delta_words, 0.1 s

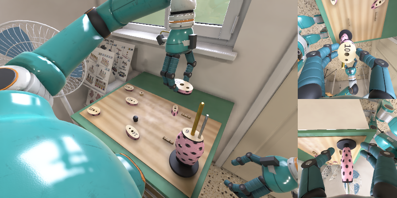R 261 442 177, -46 83 31, -56 0 -83, 64, tips 0 -41 145, 12 40 147, -12 40 147. L 92 214 347, 9 99 -10, 78 -1 63, 40, tips 0 29 146, 12 -27 146, -12 -31 147. Base. Camera 564, -1 63 78, 100 1 0

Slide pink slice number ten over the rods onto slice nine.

R right 0 open 1m500500500 L right 23 up 13 near 44 ccw 11 close 14t500492498i500506499m500508499 B500500500
